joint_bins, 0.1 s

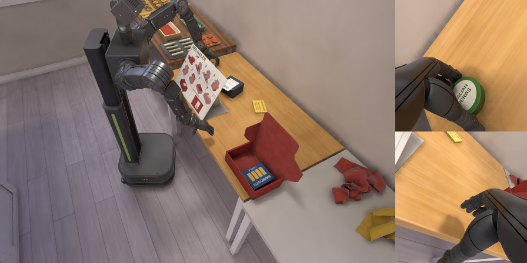R joints -43 142 -9 127 164 26 -32, 438 -310 884, 1 0 -100, 99 17 1, 81, tips 13 -11 103, 18 88 105, 4 90 105, -11 90 102, -23 85 87. L joints -61 144 -4 96 160 16 -10, 534 407 832, 1 0 -100, -99 -12 -1, 80, tips 13 7 104, 18 -85 105, 4 -86 105, -10 -86 102, -23 -84 88. Torso joints 716. Base. Camera 388 -1142 1884, 2 64 -77, 100 -2 1

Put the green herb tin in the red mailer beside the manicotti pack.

128 128 128 128 128 128 128 255 128 128 128 128 128 128 128 128 128 128 128 128 128 128 128 128 127 128 128 127 128 128 235 128 127 128 128 129 128 128 129 128 128 129 128 128 129 128 128 128 128 128
